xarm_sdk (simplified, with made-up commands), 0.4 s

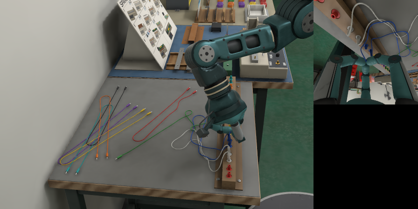R 312 162 67, -23 -33 -92, 44 -87 20, 1, tips 0 -8 135, 9 5 136, -7 4 136. Base. Camera 349 978 677, 16 -83 -54, -99 -16 -6
arm.set_servo_cartesian([311.8, 162.4, 66.6, 167.5, 20.4, 22.4])
arm.set_gripper_position(6)
arm.move_thumb(0.0, -8.5, 135.5)
arm.move_index(8.7, 5.0, 135.8)
arm.move_middle(-6.8, 3.9, 136.0)
base.move(0.0, 0.0, 0.0)

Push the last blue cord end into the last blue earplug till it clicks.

arm.set_servo_cartesian([313.5, 163.4, 42.7, 167.5, 20.4, 21.9])
arm.set_gripper_position(2)
arm.move_thumb(0.0, 0.5, 129.5)
arm.move_index(-4.3, -2.0, 125.9)
arm.move_middle(4.2, -2.1, 126.1)
base.move(0.1, 0.0, 0.0)
